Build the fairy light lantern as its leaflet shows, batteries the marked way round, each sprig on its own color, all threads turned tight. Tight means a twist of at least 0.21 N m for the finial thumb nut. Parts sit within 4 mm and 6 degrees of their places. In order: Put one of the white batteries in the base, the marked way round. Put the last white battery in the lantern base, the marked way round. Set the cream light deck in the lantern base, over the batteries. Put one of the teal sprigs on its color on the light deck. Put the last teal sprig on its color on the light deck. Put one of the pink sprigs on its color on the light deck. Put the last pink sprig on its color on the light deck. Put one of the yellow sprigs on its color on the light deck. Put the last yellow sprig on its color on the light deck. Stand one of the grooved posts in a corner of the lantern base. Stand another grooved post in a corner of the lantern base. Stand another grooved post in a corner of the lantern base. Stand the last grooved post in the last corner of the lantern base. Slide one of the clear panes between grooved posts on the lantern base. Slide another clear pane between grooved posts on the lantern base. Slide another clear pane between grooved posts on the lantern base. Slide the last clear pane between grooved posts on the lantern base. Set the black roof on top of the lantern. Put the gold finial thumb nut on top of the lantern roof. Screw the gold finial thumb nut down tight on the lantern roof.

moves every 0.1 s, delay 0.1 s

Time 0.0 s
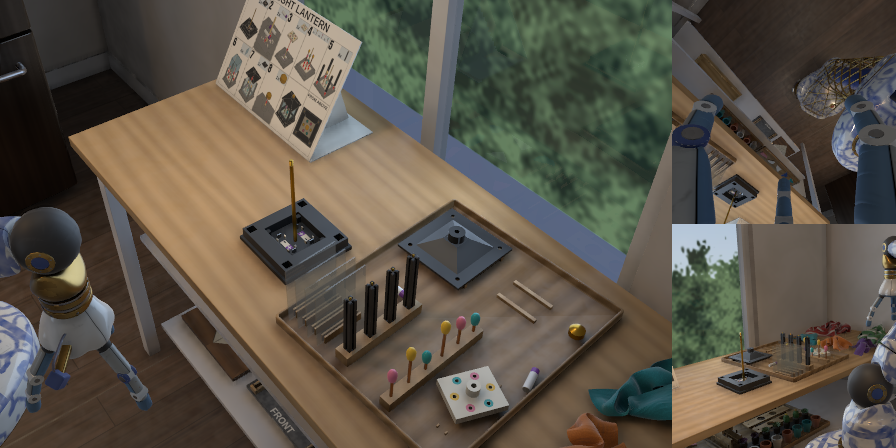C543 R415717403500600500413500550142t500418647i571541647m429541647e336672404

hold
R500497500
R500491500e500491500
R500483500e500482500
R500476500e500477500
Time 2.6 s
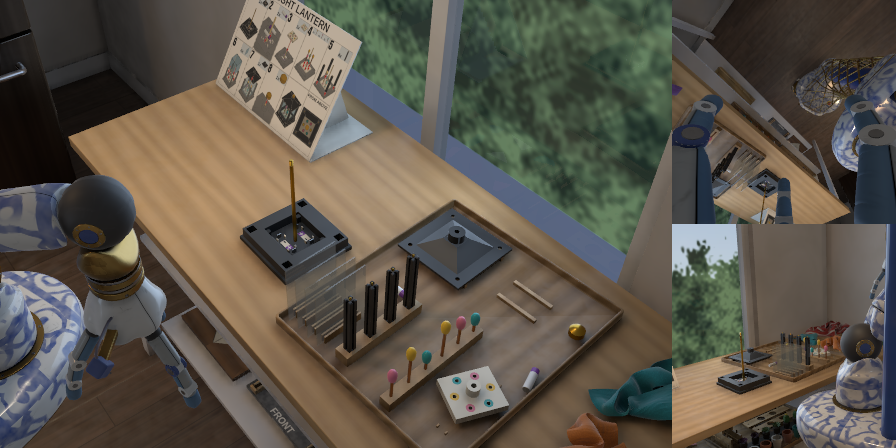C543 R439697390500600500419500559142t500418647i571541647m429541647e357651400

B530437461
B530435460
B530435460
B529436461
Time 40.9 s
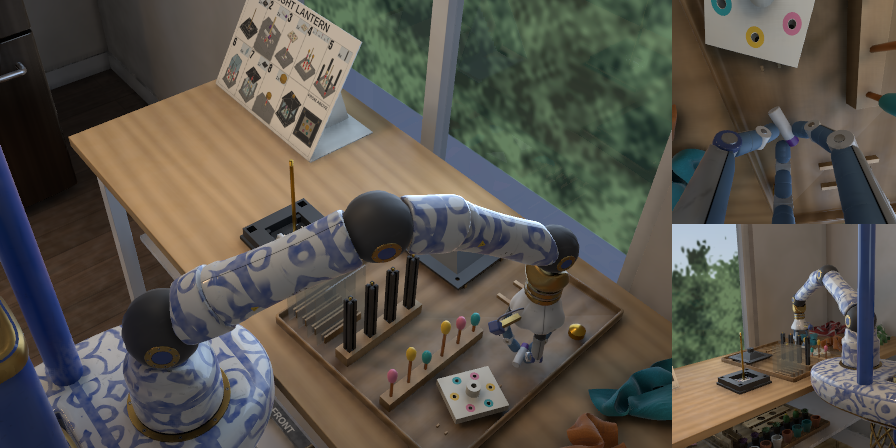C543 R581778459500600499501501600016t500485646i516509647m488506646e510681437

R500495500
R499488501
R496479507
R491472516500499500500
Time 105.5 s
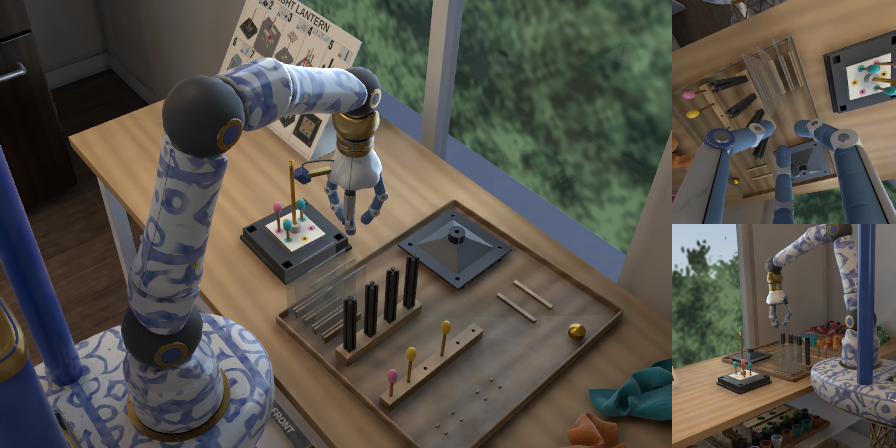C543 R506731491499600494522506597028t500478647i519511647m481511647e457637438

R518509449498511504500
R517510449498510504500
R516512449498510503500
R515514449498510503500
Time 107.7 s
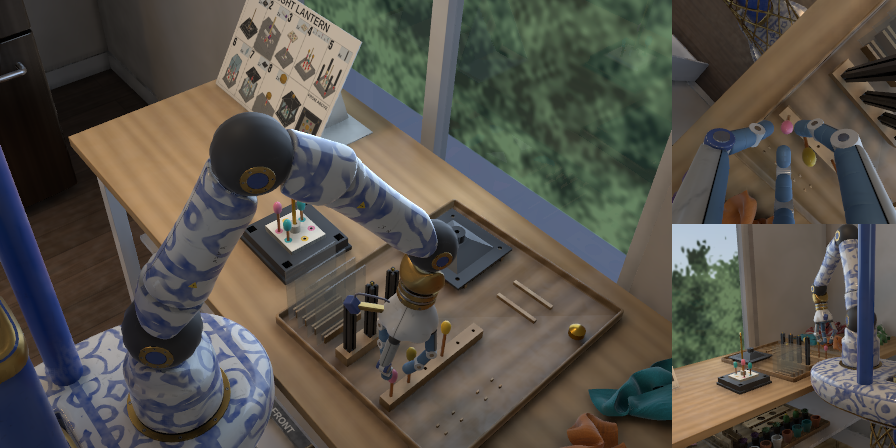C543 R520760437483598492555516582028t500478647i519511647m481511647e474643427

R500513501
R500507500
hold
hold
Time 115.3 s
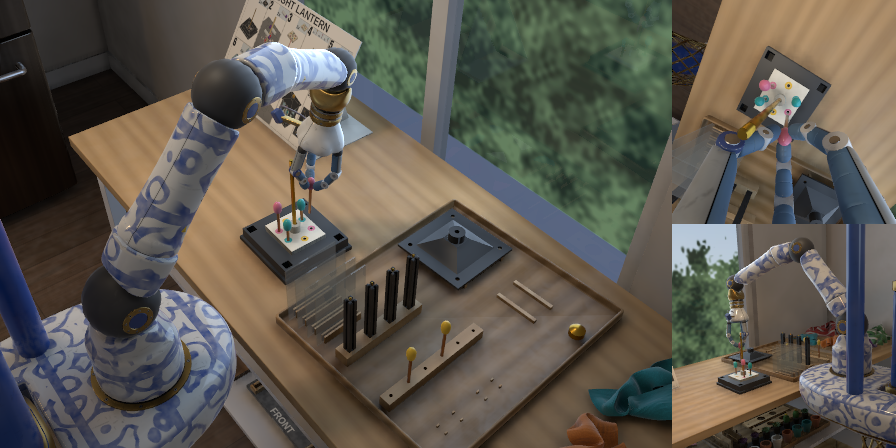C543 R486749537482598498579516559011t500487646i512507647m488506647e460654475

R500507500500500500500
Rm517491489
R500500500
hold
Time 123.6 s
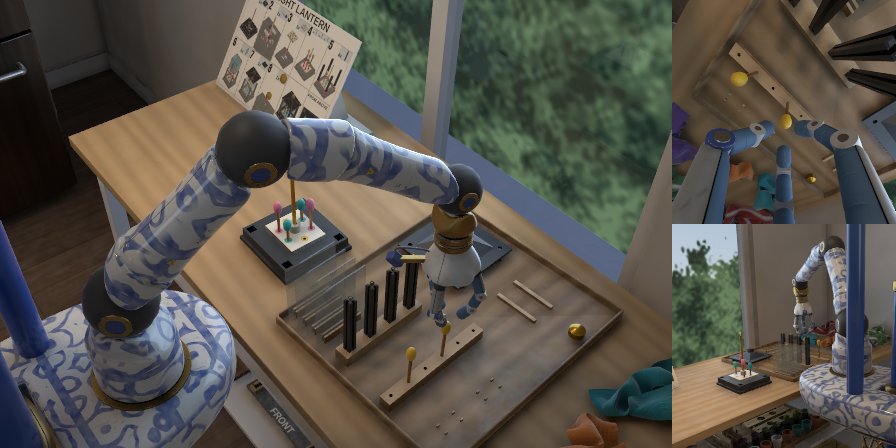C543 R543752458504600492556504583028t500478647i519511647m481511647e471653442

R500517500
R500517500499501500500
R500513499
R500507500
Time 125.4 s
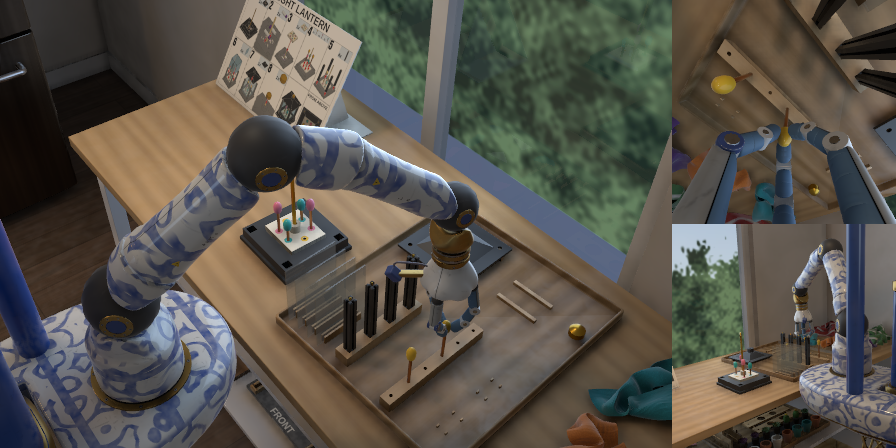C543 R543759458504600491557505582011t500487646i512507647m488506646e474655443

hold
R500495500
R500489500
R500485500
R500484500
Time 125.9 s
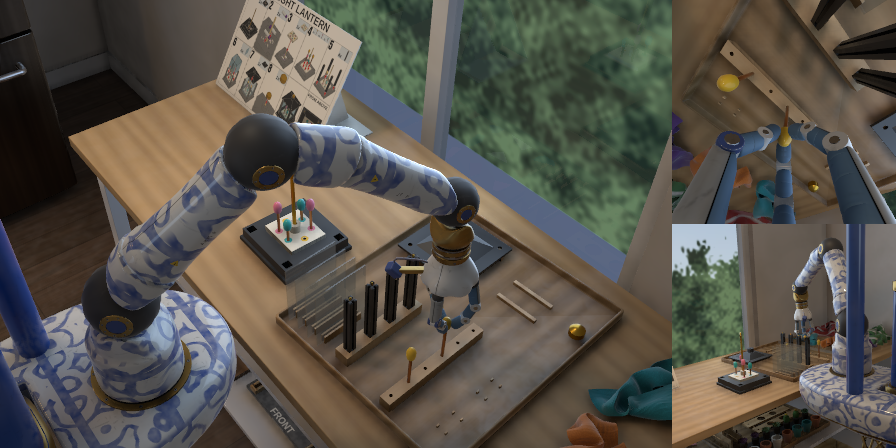C543 R543756458504600491557505582011t500487646i512507647m488506646e473654443

R502485504
R505487510
R506487521
R506485532
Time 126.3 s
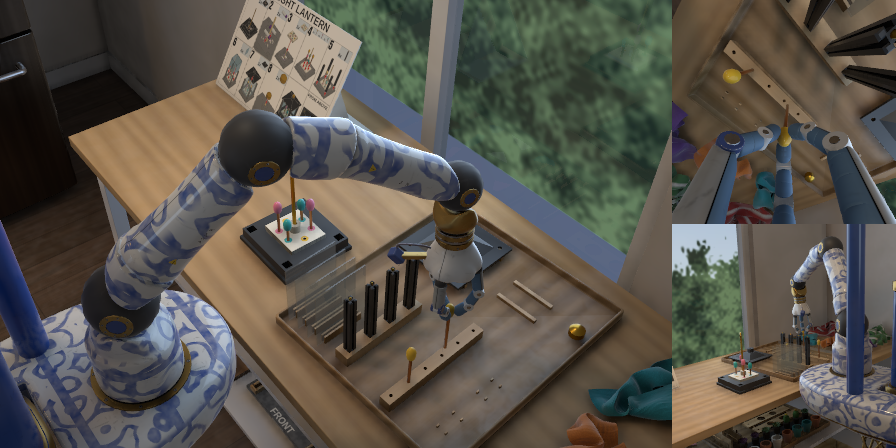C543 R544750461504600491557505582011t500487646i512507647m488506646e472653443

R501482542
R495481548500501500500
R488482550
R482483550
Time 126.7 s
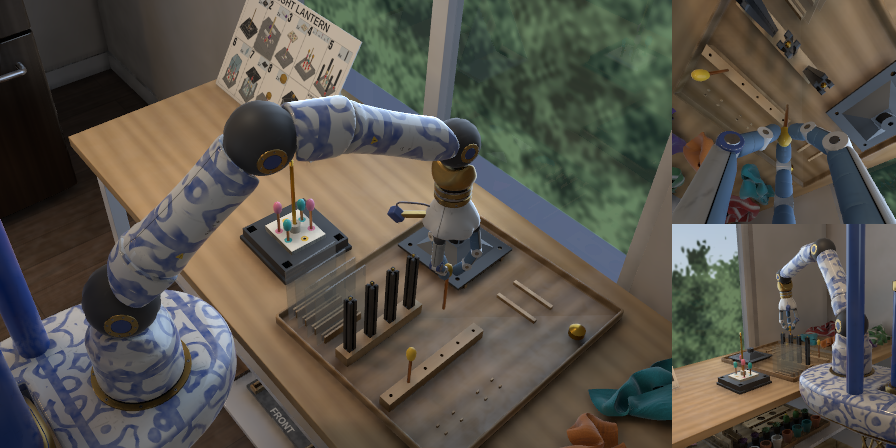C543 R543742482504600491558505582011t500487646i512507647m488506646e472654453

R477483549501501500500
R474484547
R471485545
R469485544500501500500
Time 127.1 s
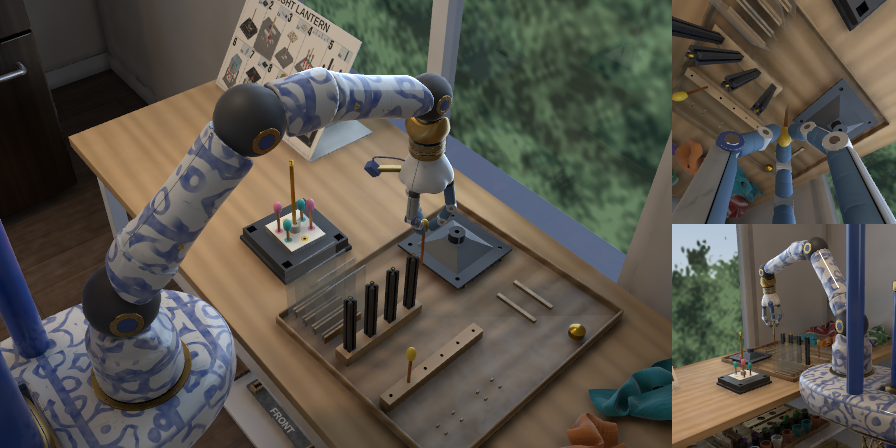C543 R533735502504600492558504581011t500487646i512507647m488506646e467653461

R466485542e489497513
R464486540500501501500
R462486537
R460487537500501501500
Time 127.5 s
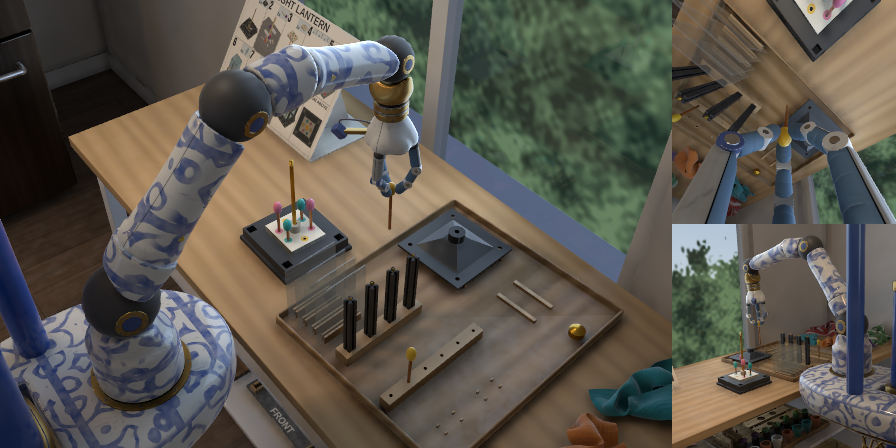C543 R521730517504600491559504580011t500487646i512507647m488506646e463652465

R458488535
R458488533
R456489531
R453490530501501501500
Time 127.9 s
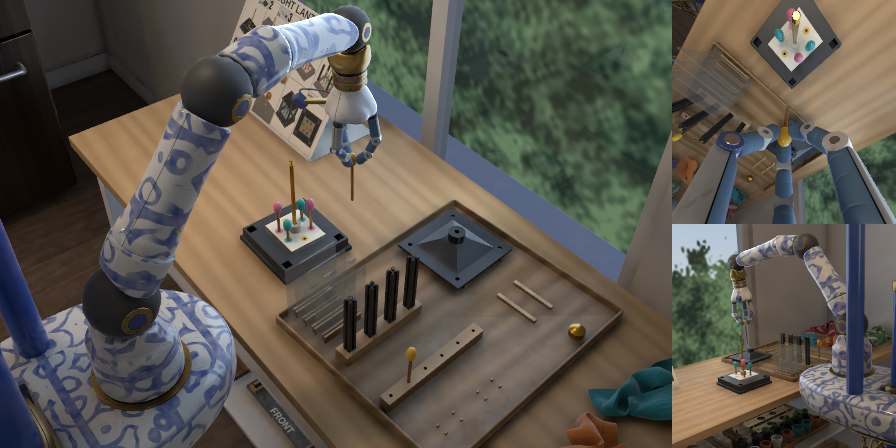C543 R503725532504600491560505580011t500487646i512507647m488506646e456650471

R451494527
R451498522500501500500
R455506515500501500500
R461515509
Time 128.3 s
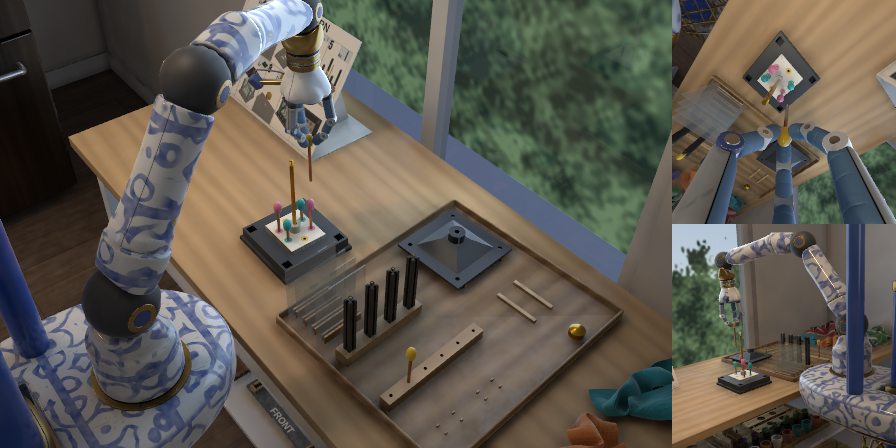C543 R481724544504600492562504579011t500487646i512507647m488506646e447648475

R473529502500501501500
R483539498
R492541497
R497536498
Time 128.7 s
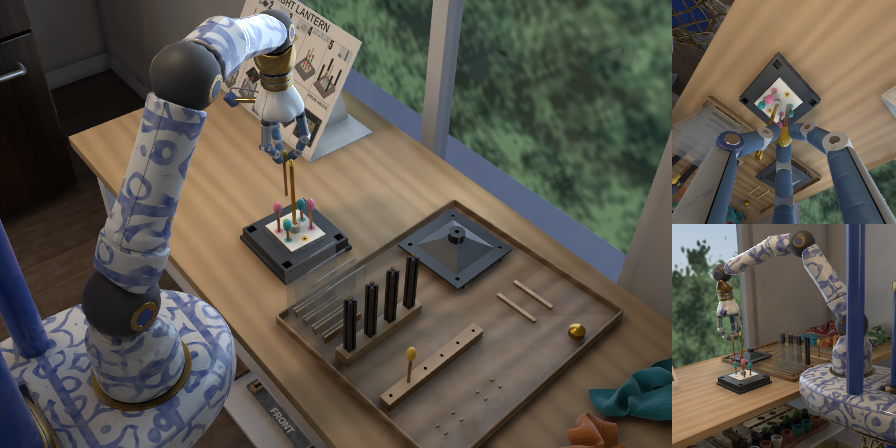C543 R472738544503600491562505578011t500487646i512507647m488506646e446648477

R499525499
R500515499
R500507499
R501503500
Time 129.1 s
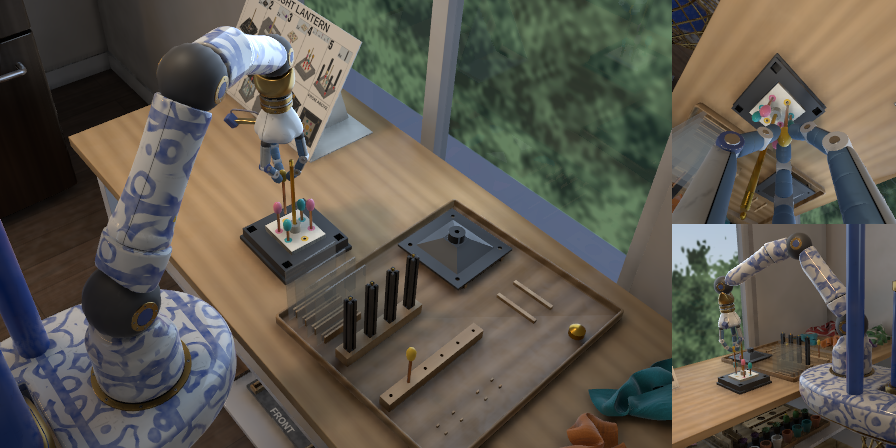C543 R472746544503600492562505578011t500487646i512507647m488506646e447650478

hold
hold
hold
R500503499
R500506499
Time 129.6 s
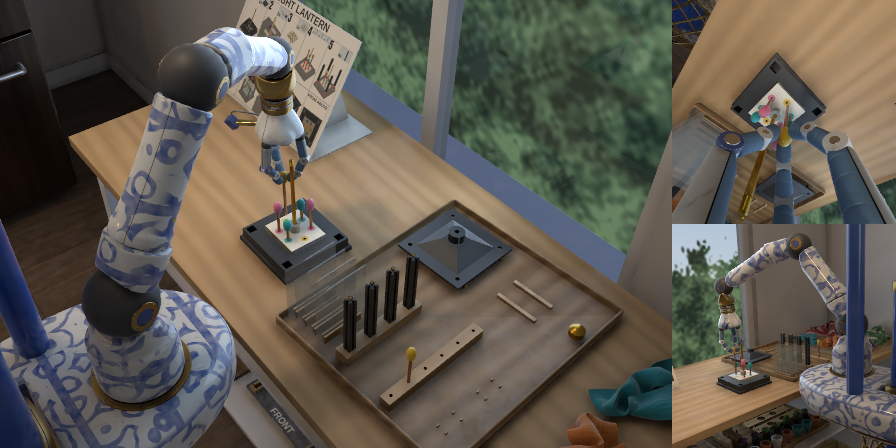C543 R472746544503600492562504578011t500487646i512507647m488506646e448650479

R500508499
R500509499
R500509499
R499507499
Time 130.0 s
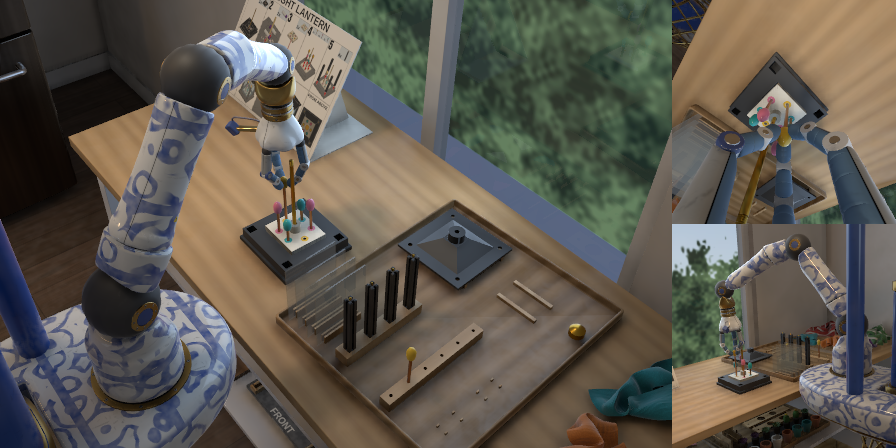C543 R472750543503600492562504578011t500487646i512507647m488506646e448651479

hold
R500501500
hold
hold
R500502500i485493491m513492492
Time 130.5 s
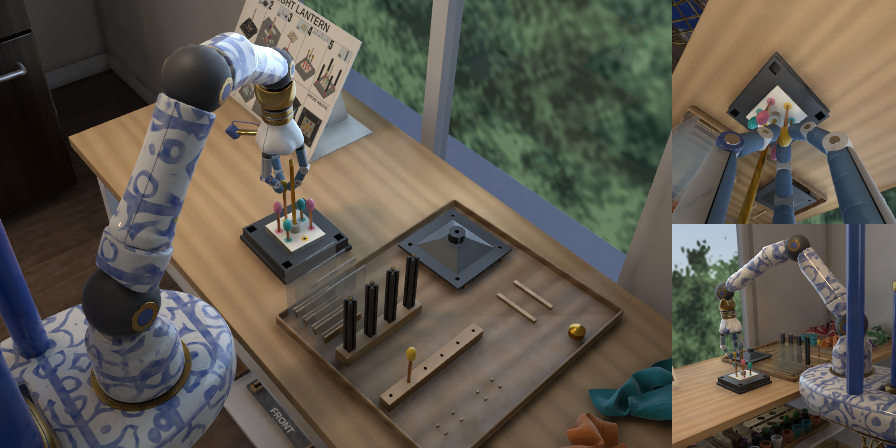C543 R472752543503600492562504578011t500487646i512507647m488506646e449651480

R501504499t500510495i487494493m511493494
R501505499t500508496i489495495m509494495
R501504499i491495496m508495496
R500503500t500506497i492495496m507496496
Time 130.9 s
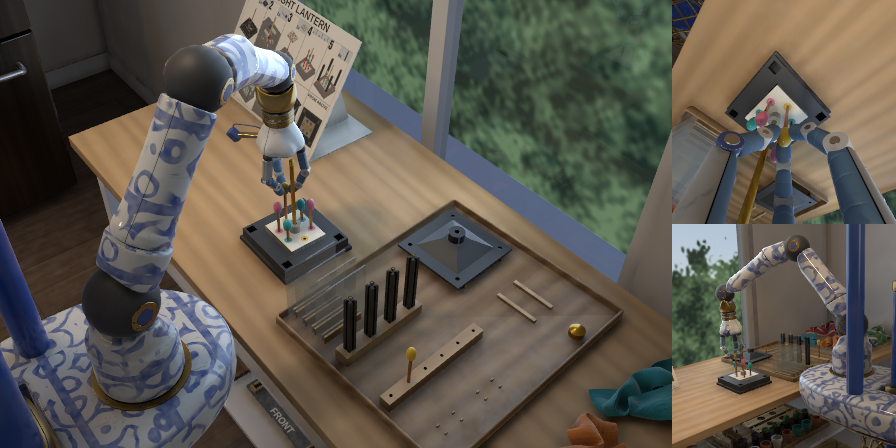C543 R473753543503600492562504578012t500487646i512508647m487506647e449651480

R500501500i493496496
Rm507496497
Rt500505497i494496497m506496497
Rt500504498i495497498m505497498
Rt500501499i498499499m502499499
Rt500499500i501500500m500501500
Rt500499500i501501500m499501500
Rt500498500i502501500m498501500
Rt500498500i502501500
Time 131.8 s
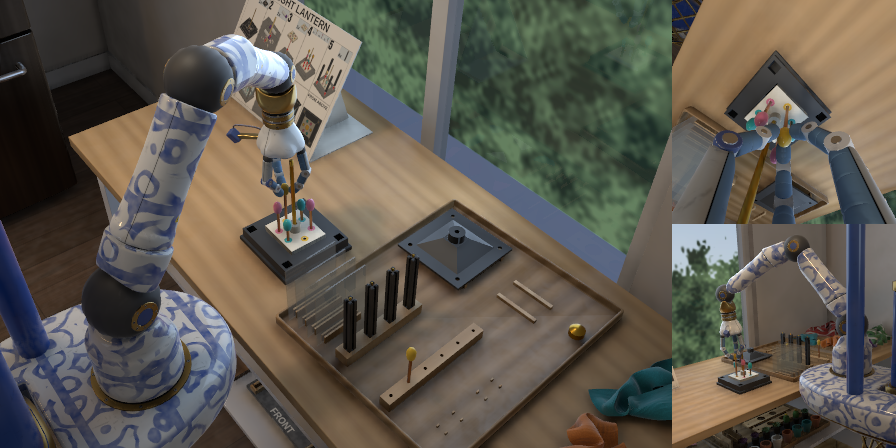C543 R473754543503600492562504578015t500485646i513509647m486508647e449652480

Rm498501500
Rt500499500m499501500
Rt500499500m500501500
hold
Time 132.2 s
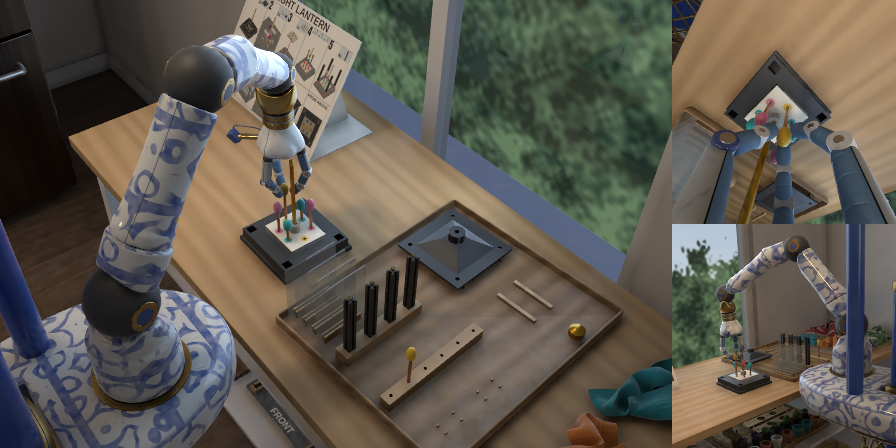C543 R473754543503600492562504578019t500483646i515509647m484508647e449652480

Rt500497500i502501500m498501500
Rt500496500i503501500m498502500
hold
hold
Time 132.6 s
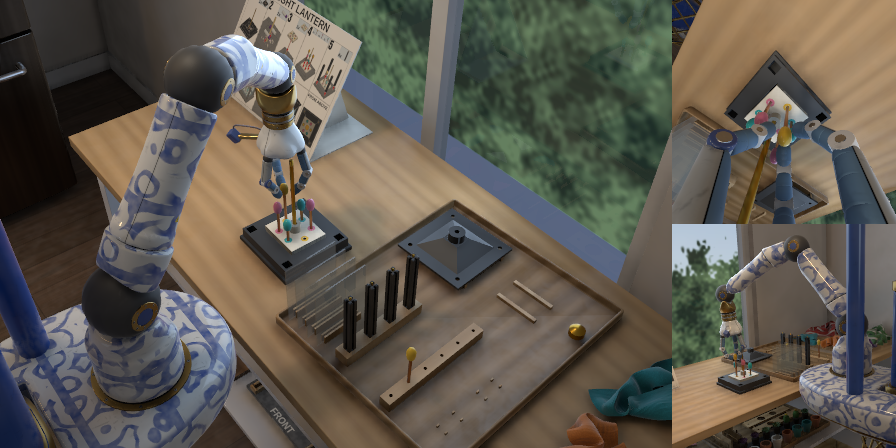C543 R473754543503600492562504578024t500480646i517510647m483510647e449652480

Rm499500500
hold
hold
hold
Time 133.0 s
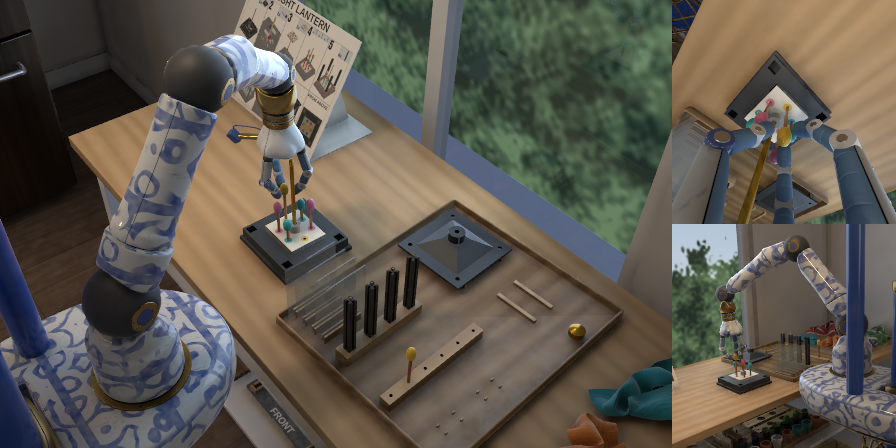C543 R473754543503600492562504578026t500479646i518510647m482510647e449652480

hold
hold
R500495500
R500488500t500499500i501500500m499501500
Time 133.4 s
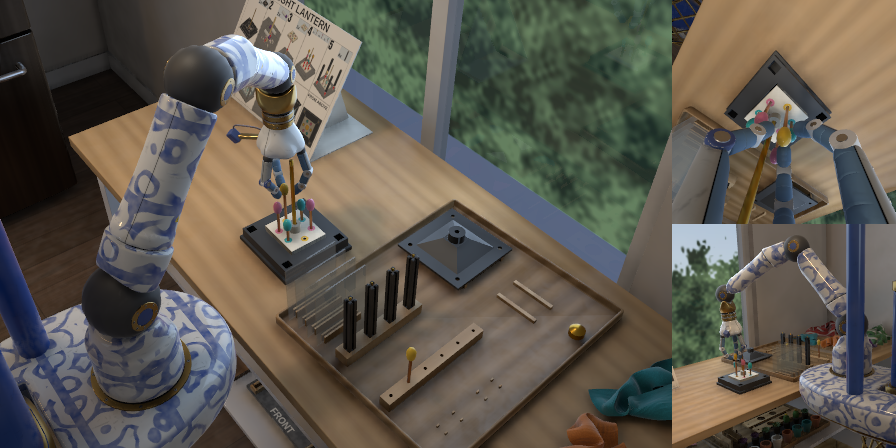C543 R473754543503600492562505578026t500479646i518511647m482510647e449652480

R500480500
R500474499
R502464498501501501500
R504455497502502501500
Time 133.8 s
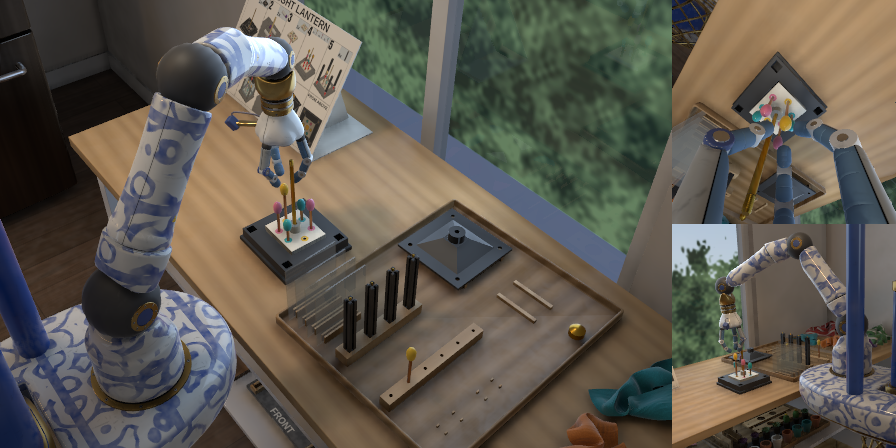C543 R473744543503600492562504578028t500478646i519510647m481511647e447649478

R509450493502503501500
R514451488501503501500
R523461479501503501500
R529474471502503502500
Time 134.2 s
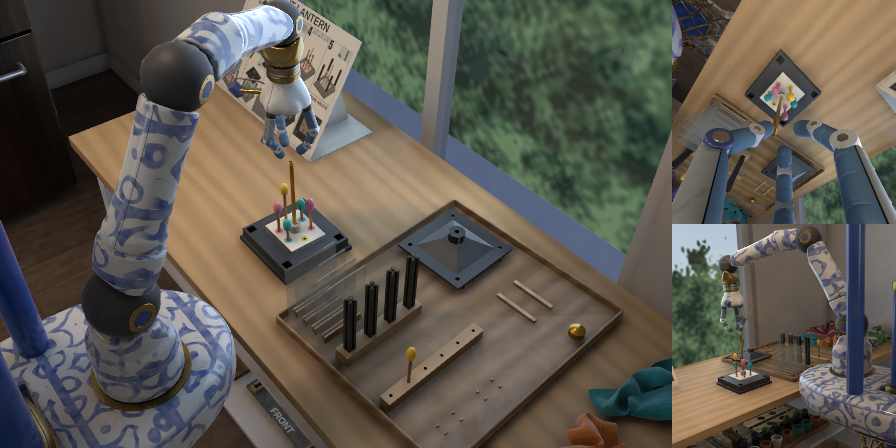C543 R477724539502600495565502576028t500478646i519511647m481511647e444644470

R534488463502503502500
R535498459502503501500
R535506456502503501500
R534510455502503502500
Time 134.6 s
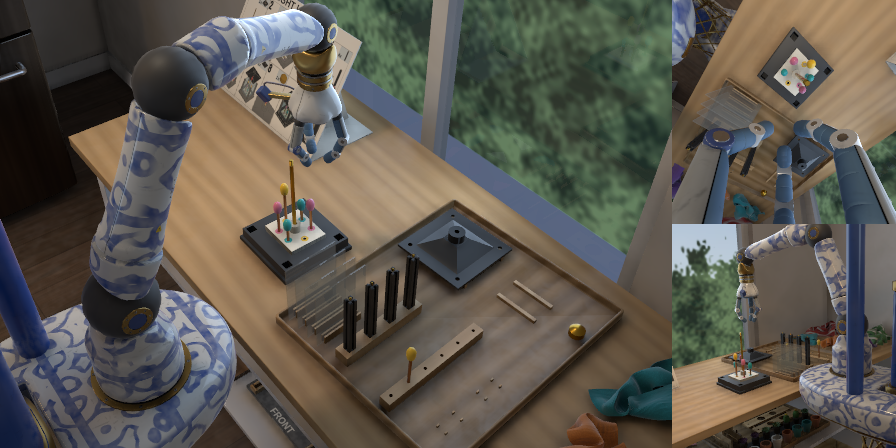C543 R491720523499600499568501573028t500478646i519511647m481511647e444641461

R532513455502503502500
R530514454502503501500
R529515453501503501500
R528515453501503501500
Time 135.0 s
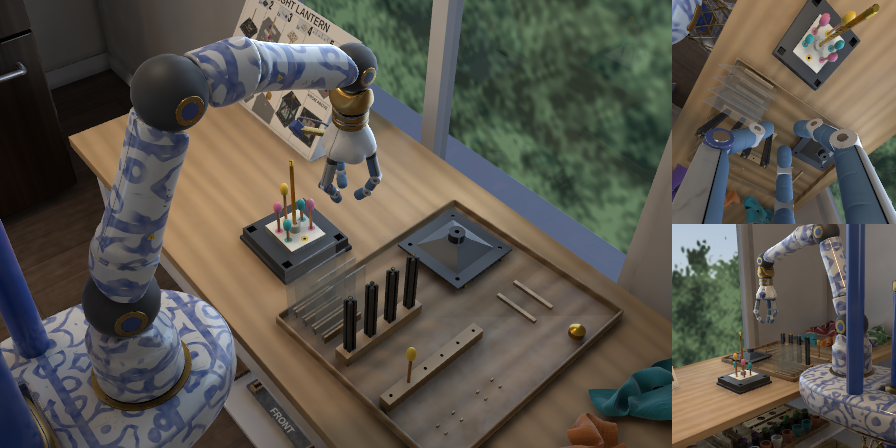C543 R503726504497600503571500570028t500478646i519511647m481511647e445639454

R527516453502503501500e511501485
R525517452502503501500
R523517451501503501500
R523517451501502501500
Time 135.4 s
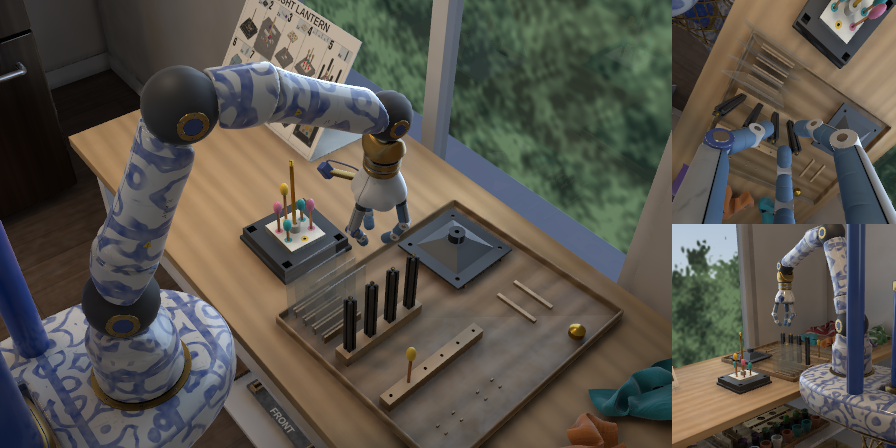C543 R514733484495600506574500567028t500478646i519511647m481511647e449640448

R521518451
R520518450
R518519451
R516519452
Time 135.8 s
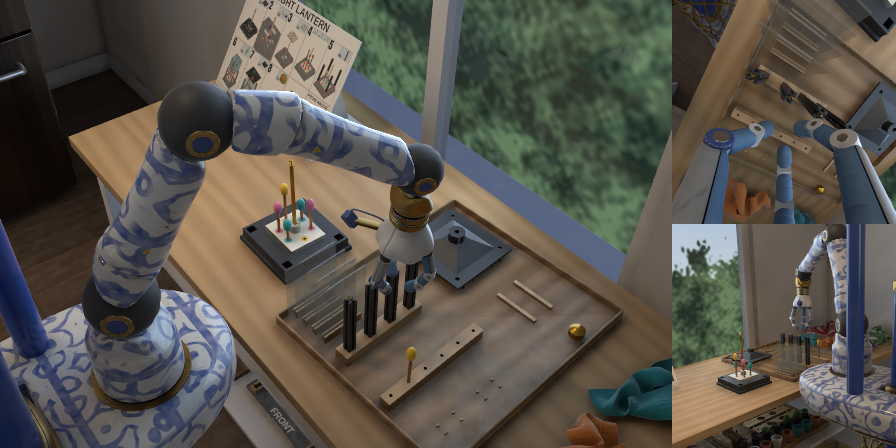C543 R523741460494600507575500566028t500478646i519511647m481511647e456643441

R512518458
R508516465
R505513478
R503510488
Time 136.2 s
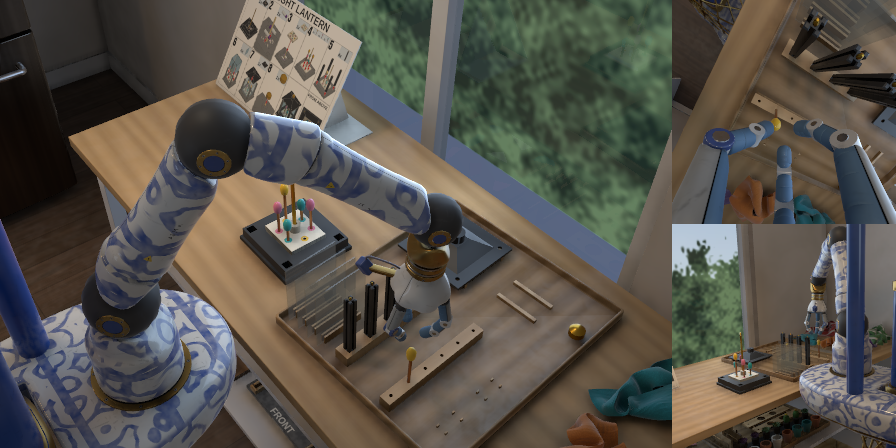C543 R527748446494600507575500566028t500478646i519511647m481511647e460645437

R501505495
R500502499
hold
R500500500
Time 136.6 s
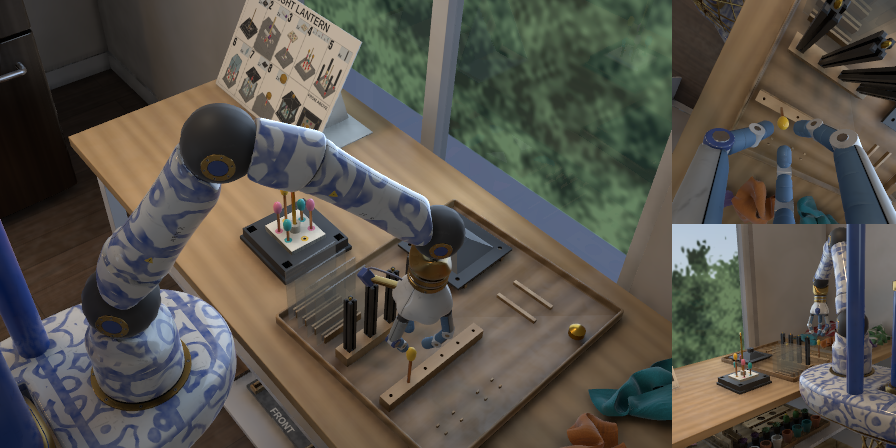C543 R527750444494600507575500566028t500478646i519511647m481511647e462646436

hold
hold
R500504500
R500509500500501499500
R500515500
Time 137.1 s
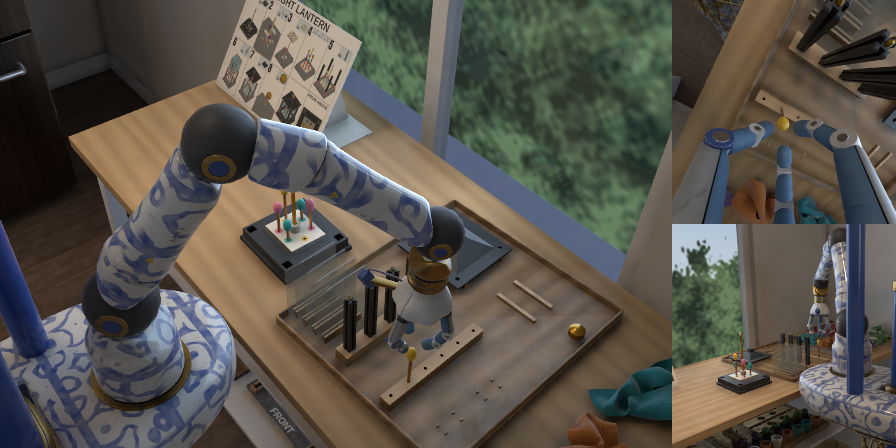C543 R527752444494600507575500566028t500478646i519511647m481511647e462646436

R500518500
R500516500
R500512500
R499507500
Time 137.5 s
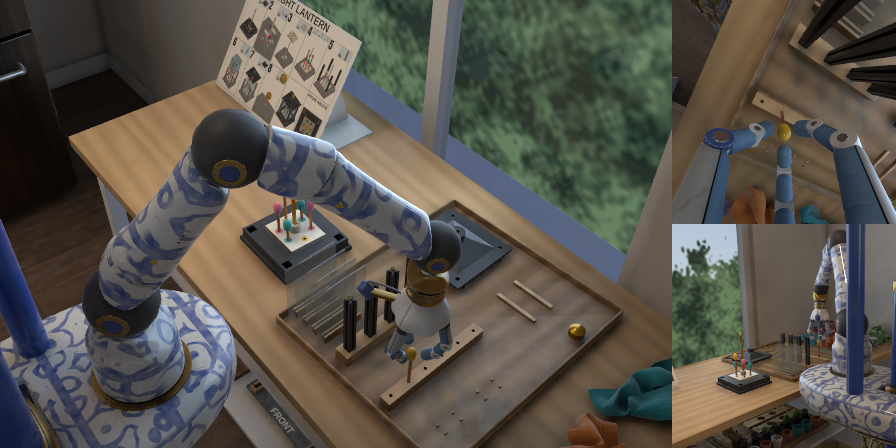C543 R527758444495600507576500565028t500478646i519511647m481511647e465648436

hold
hold
Rt500502501i497498500m503498500
Rt500504501i495497500m505497500
Rt500505500
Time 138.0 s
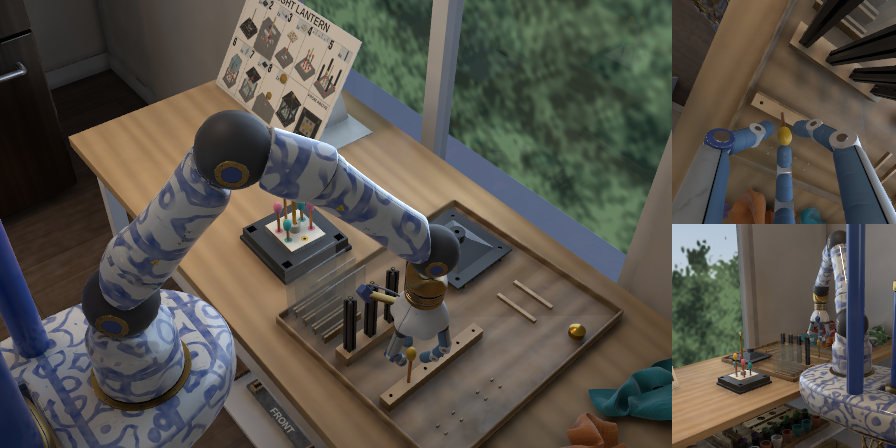C543 R527759444495600507576500565026t500479647i518510647m482511647e465648436

Rt500506500i495497500m505497500
Rt500506500i495497500m505497500
Rt500506500i495497500m505497500
Rt500503499i496498498m504498498
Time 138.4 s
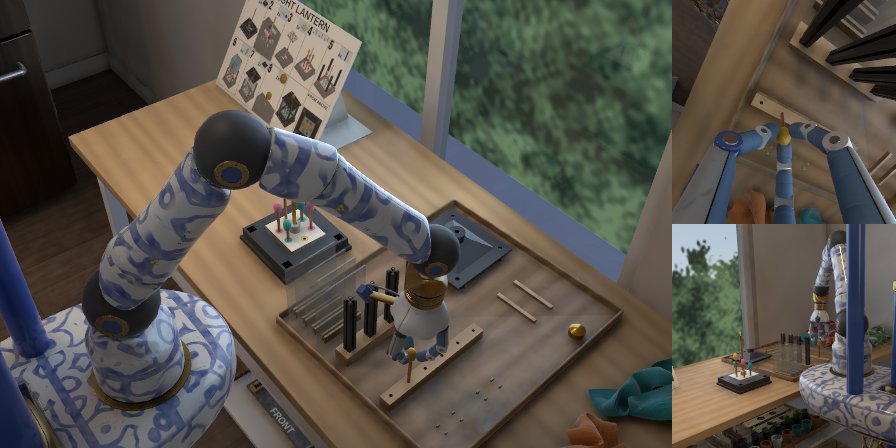C543 R527759444495600507576500565014t500485648i513507648m487508648e465648436

Rt500507496i490494494m510494494
Rt500512493i484491489m516490489
Rt500513492i483490489m517490489
hold
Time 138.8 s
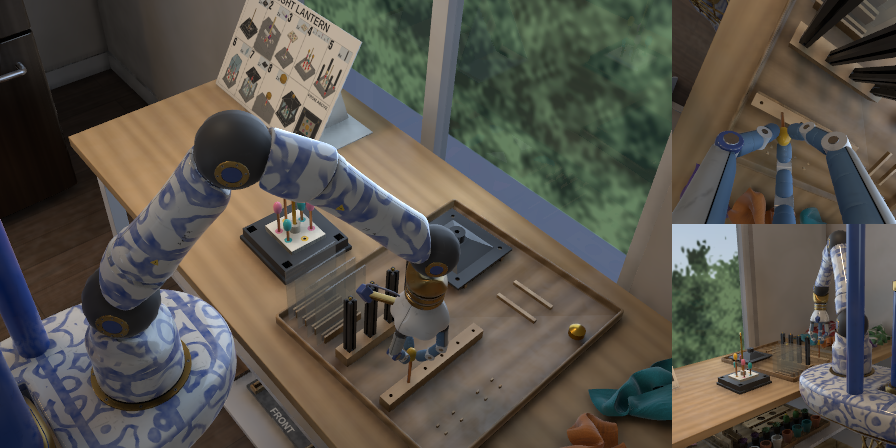C543 R527759444495600507576500565012t500486647i511506647m488507647e465648436

Ri484491490
hold
Rt500513494
hold
R500499500
R500495500
R500490500
R500484500
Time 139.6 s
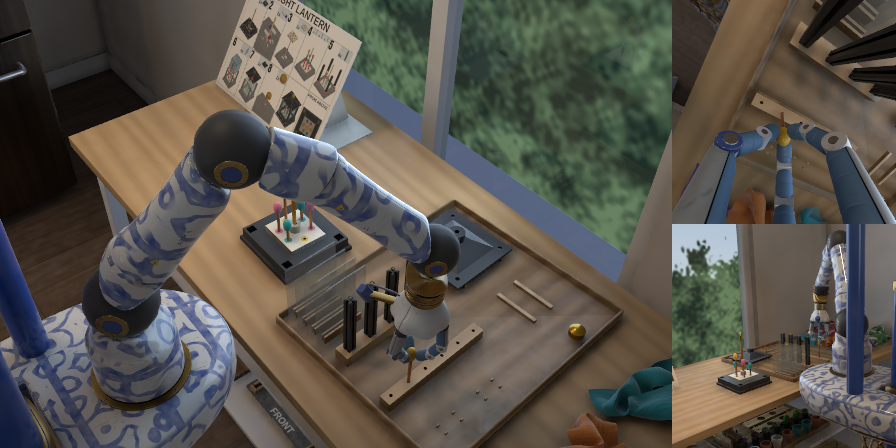C543 R527758444495600507576500565011t500486646i511506646m488507646e465648436

R500478501
R499470503
R498463506
R497457511500501500500
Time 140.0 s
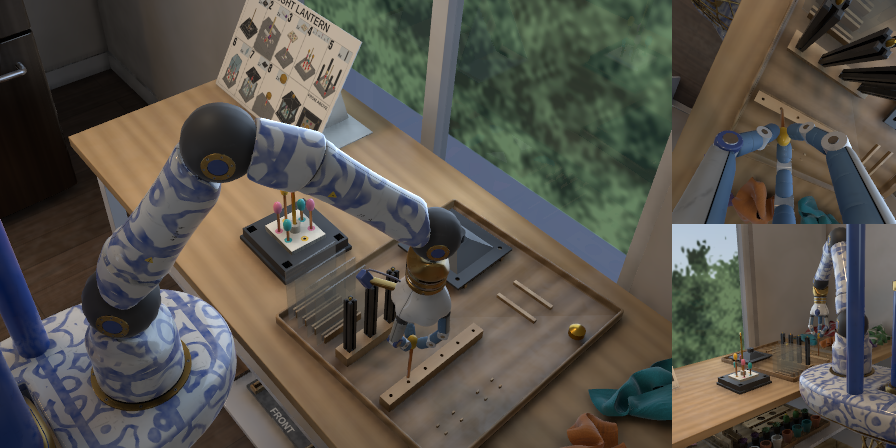C543 R527749444495600507576499565011t500486646i511506646m488507646e460645437

R495454518500502501500
R493455526500503501500
R491458532500504501500
R488464537500504500500
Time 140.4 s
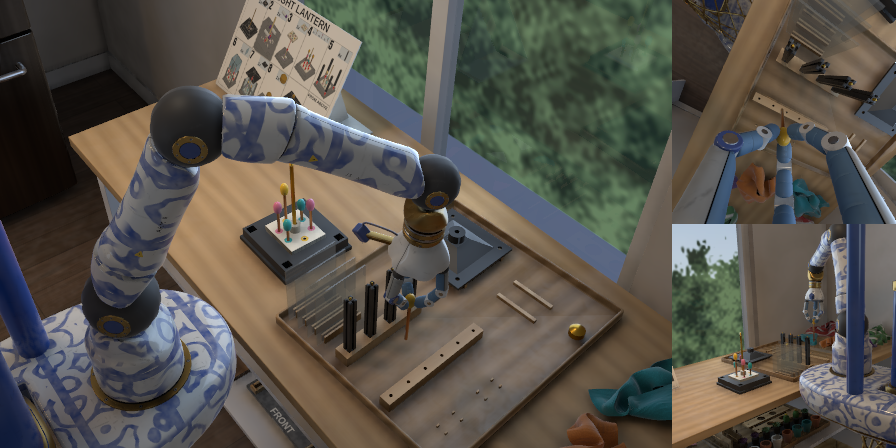C543 R525731452495600507577500563011t500486646i511506646m488507646e452641439

R486469541500504500500
R485476545500504501500
R484482547500504501500
R482490549501505501500
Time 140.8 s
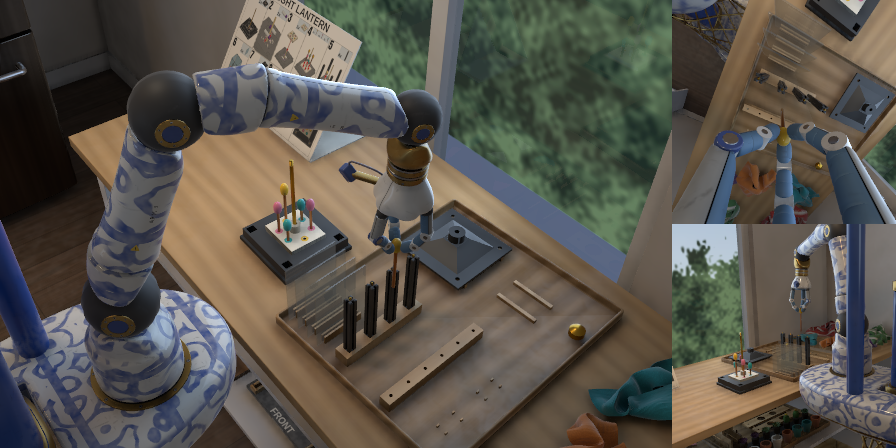C543 R519716471496600506582500558011t500486646i511506646m488507646e445638445

R479497549501505500500
R477504548501505500500
R475509547501505500500
R473514544501505500500
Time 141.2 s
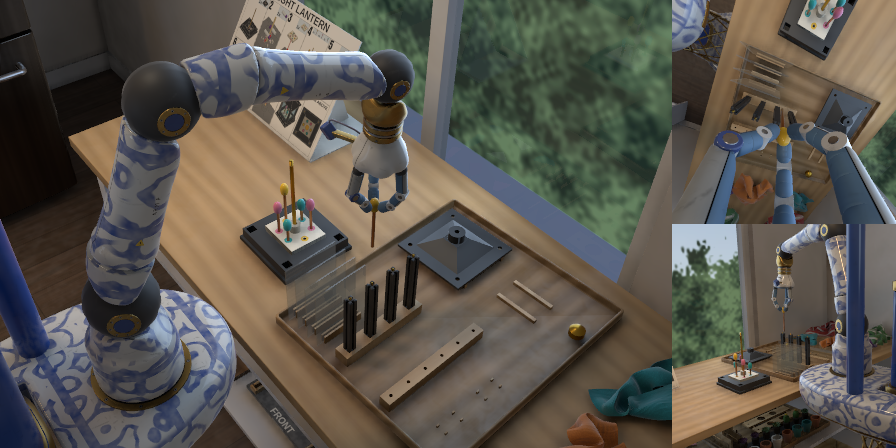C543 R510716492496600507586499551011t500486646i511506646m488507646e443638449

R471517542500505501500
R470519540500505501500
R470521539501504500500
R469522538501504500500
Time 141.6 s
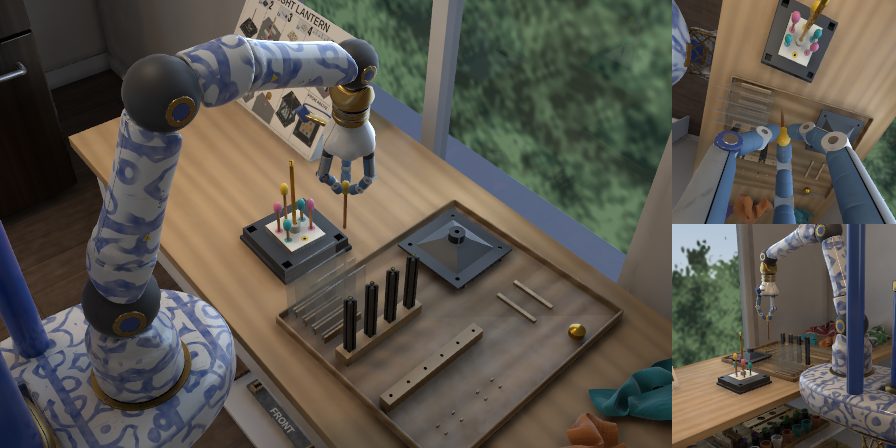C543 R499723510496600507589500545011t500486646i511506646m488507646e443639454

R468523536501504500500
R470526534501504500500
R473530530501504500500
R481531521501503500500e509507513
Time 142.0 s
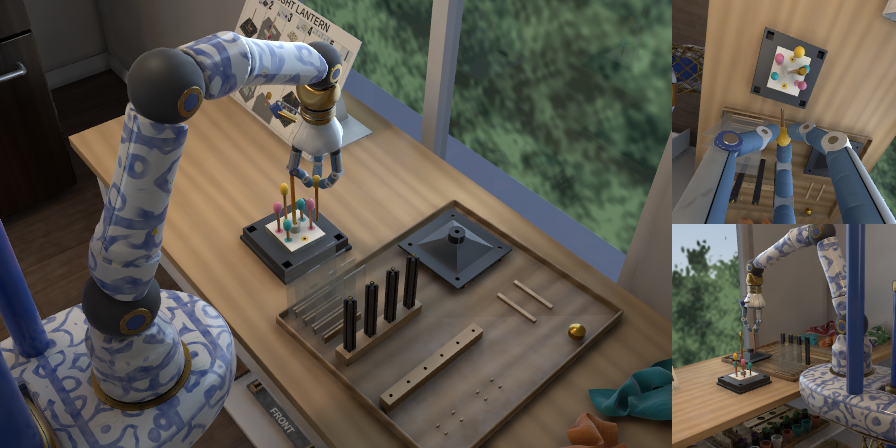C543 R487733523497600508592500540011t500486646i511506646m488507646e443640459

R489530512501502500500
R496522504
R499514501m515490490
R500506499
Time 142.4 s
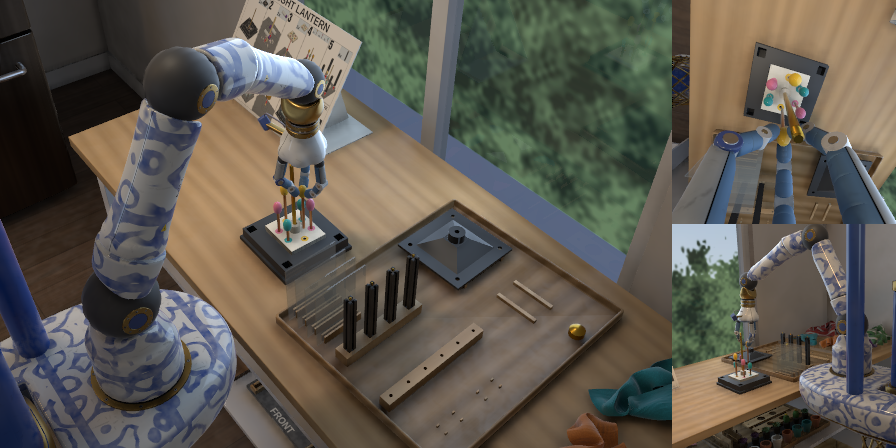C543 R482745530497600508593499537011t500486646i511506646m488507646e447643464

R501502499
R500501500
hold
R500500500
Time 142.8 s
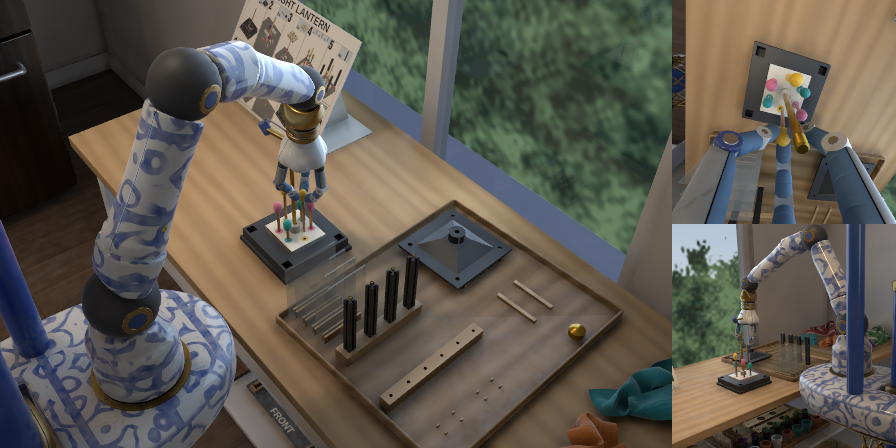C543 R482747530497600509593499537011t500486646i511506646m487506646e447643464

hold
hold
hold
R500502498i486491491m517491490
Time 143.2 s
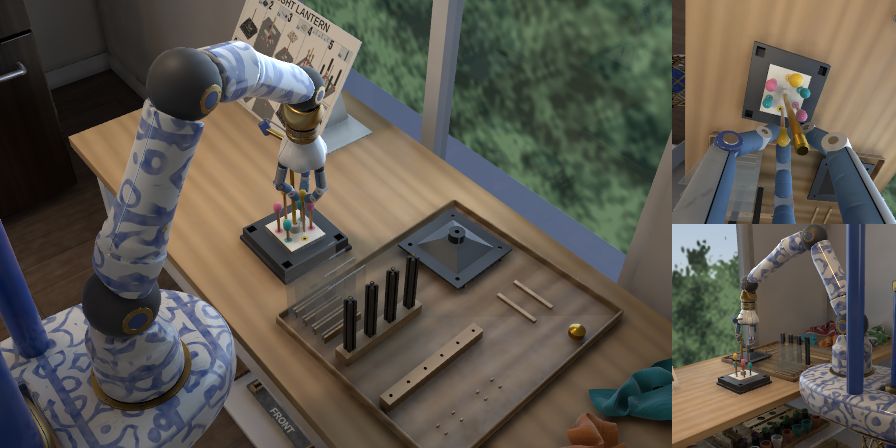C543 R482746530497600509593499537011t500486646i511506646m487506646e447643464

R500505497
R501507496
R501508497
R501508498
